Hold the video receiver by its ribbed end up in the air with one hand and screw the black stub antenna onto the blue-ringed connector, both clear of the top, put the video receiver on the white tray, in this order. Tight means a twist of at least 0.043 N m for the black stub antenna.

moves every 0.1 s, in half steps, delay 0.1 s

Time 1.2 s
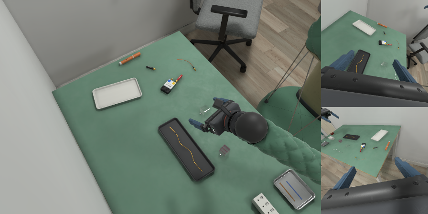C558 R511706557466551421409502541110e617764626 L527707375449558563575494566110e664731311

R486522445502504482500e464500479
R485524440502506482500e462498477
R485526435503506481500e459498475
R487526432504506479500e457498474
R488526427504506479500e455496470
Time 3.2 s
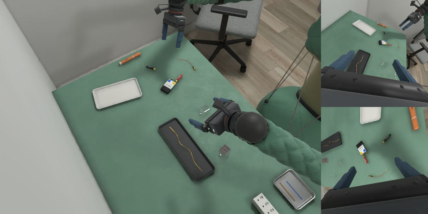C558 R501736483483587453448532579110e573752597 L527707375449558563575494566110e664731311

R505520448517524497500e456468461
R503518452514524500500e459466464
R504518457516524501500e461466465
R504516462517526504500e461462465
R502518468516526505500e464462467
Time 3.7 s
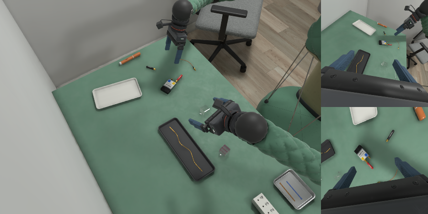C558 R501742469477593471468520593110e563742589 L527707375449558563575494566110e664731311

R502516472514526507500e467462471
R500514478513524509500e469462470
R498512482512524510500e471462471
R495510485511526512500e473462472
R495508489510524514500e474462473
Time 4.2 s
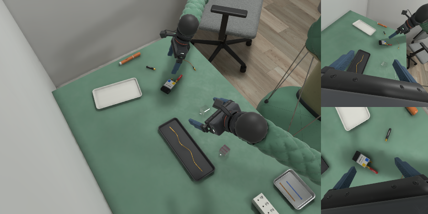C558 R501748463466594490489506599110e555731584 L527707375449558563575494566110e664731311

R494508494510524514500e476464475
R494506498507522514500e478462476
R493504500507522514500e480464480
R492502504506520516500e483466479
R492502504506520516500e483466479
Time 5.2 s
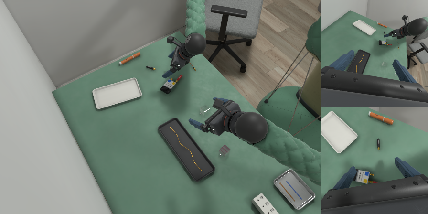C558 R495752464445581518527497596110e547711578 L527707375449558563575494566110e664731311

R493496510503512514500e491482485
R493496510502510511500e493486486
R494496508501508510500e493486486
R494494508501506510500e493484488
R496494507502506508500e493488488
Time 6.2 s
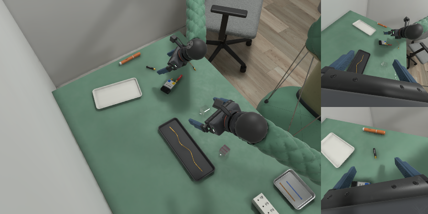C558 R492751468435571529541500591110e545702577 L527707375449558563575494566110e664730311

hold
hold
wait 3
R506494499
hold
hold
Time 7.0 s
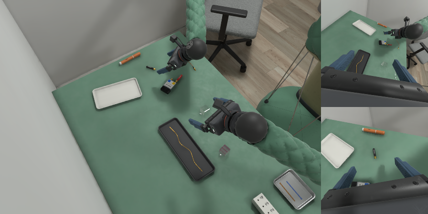C558 R492751468436571530542500591110e545702577 L527707375449558563575494566110e664730311

hold
R488510507500500500460 L503496499500500500460
R472526513500500500460 L503496499500500500460
R463538519500500500460 L503496499500500500460
R462540518500498500460 L503498499500500500460
R465538517501498503460e499510494 L503498499500500500460
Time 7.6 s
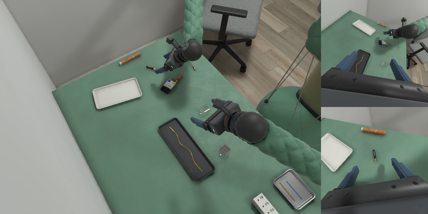C558 R487756470436571530542500591082e546704578 L527707375449559563575494566082e664730311

R468534515501500503472 L503496499500500500464
R472526513 L503496499
R479522510
R485516509
R488512507
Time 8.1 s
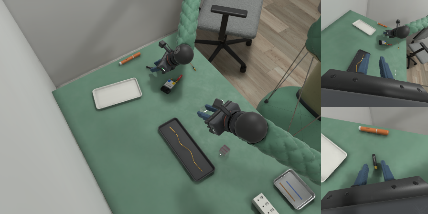C558 R478765474435570530542500591036e546705579 L526707375449559563575494566028e664730311

R493506503
hold
R503496499
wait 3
L506496499
L506494499
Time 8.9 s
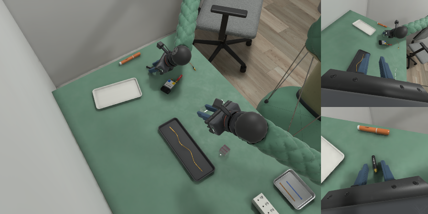C558 R477767475435570530541500591036e547706579 L526707375449559563575494566028e664730311

L506494499
hold
hold
R503496499500500500493
hold
hold
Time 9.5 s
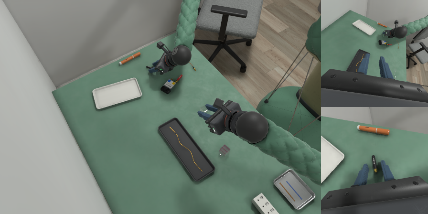C558 R477767475435570530541500591036e547706579 L527707375449559563575494566028e664730310

R503496499500500500493
hold
R503496499500500500493
hold
R502496501500500500494
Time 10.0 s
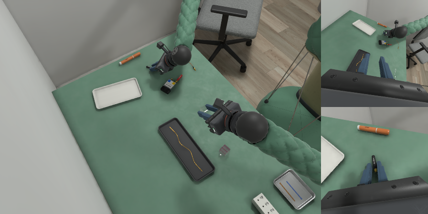C558 R477767475435570529541500591016e547706579 L527707375449559563575494566028e664730310

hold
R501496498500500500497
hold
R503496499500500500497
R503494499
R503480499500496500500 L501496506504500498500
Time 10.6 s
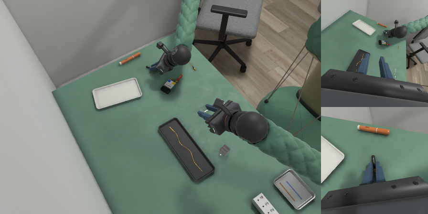C558 R476767475436571529541500591009e547706579 L527707375449559563575494566028e664730310

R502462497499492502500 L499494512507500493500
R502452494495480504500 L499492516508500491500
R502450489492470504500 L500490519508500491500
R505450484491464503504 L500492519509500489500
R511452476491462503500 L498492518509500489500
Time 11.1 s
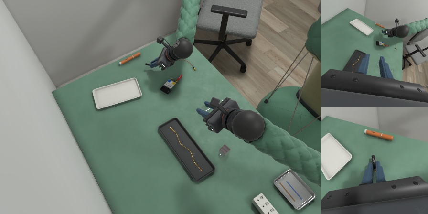C558 R476759474431570519529503596010e549703585 L526706378453558566574486565028e662730312

R515458469491462503500e511486524 L497494515509500489500
R520462466491462503500e511486524 L496492517509502489500
R523464462491462503500e510490521 L498492518509502489500
R524462463489462505500 L498492518508500488500
R525464462489462505500 L498494518508500488500
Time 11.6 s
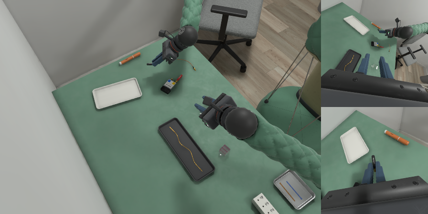C558 R480750466428568489496511599009e553699594 L525705382459557571573473563028e657730315

R524466463489462505500 L498492518508500491500
R525468462491462503500 L499494516508500491500
R526468460491462503500 L499494516509500489500
R528466458489462505500e505492511 L498494518509500489500
R528468461489462505500 L498496518509500489500
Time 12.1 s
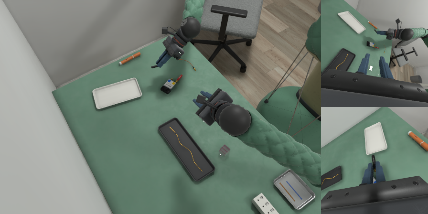C558 R486742457434564460463519591009e556697600 L524704387464555576570462561028e653729317

R530470462491462503500 L498496518509500489500
R531470460492462504500 L500496519509500489500
R531468460492462504500 L498496518508500491500
R531468460491462503500 L499498516509500489500
R531470463491462503500e492484487 L501498517509502489500
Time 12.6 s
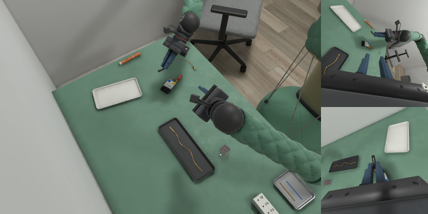C558 R493734446449557435434523572009e558695603 L522704392469552580565450557028e650730320

R531470463491462503500e490480486 L501498517509502489500
R534468463491462503500 L500500519509500489500
R533470464491462503500 L501500517509500489500
R534470463491462503500 L500502519509500489500
R533468464491462503500 L501500517508500491500
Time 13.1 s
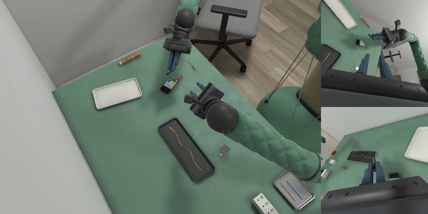C558 R501727437473550418414526544009e557690602 L522704397475548584560439552028e647732323

R534468463491462503500 L501502517508500491500
R535470465489462505500 L502502516509500489500
R535470465489462505500 L501502517509500489500
R536470467491462503500 L501502517509500489500
R538468465491462503500e477540451 L501502517507500490500
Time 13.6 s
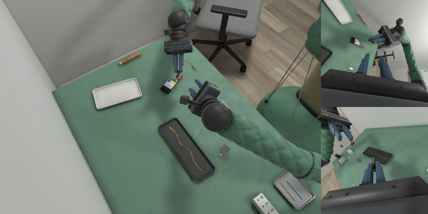C558 R508720428501542409404525511009e554696596 L521706401479543588554430547028e645734326

R535470468489462505500e476536446 L501504517507500490500
R535468468489462505500e477542444 L501504517
R531472470492464504500 L502504516
R522480481494478501500 L500502514
R513488492497490501500 L501502513
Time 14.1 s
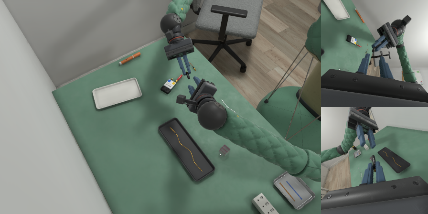C558 R517713420529536411405521477009e549705585 L520708406482540590549425544028e643736329

L502500508
R503496499
L503496499
hold
L502498501
L500502514502502501500
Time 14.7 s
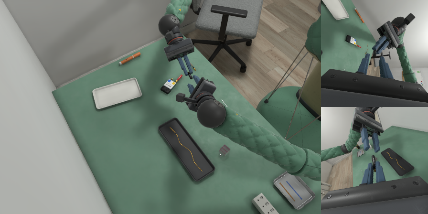C558 R518712419533534412406520472009e548706584 L520708408482540590549425544028e642736329

L500508529
L498512535
L498510532
L498508525
L500506519
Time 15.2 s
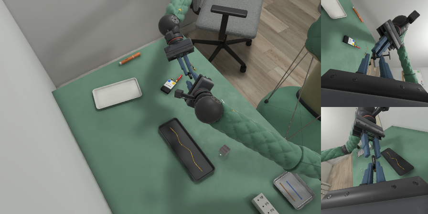C558 R518713419533534412406520472009e548706584 L519711414483540590550425543028e641738332

L501502510
hold
hold
L503496499500500500493
hold
hold
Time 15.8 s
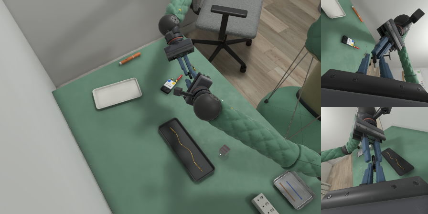C558 R518712419533534412406520472009e548706584 L518712417483540590550425543028e640739333

L503496499500500500493
hold
L503496499500500500494
hold
L503496499500500500497
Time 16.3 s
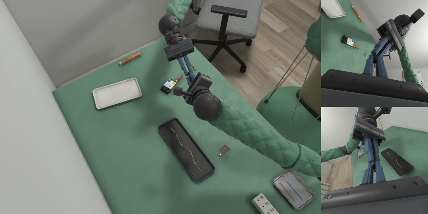C558 R518712419533534412406520472009e548706584 L518712417483540590550424543010e640738333

hold
L504496501500500500497
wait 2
R501496498500500500540
R501496498500500500540
R503496499500500500540
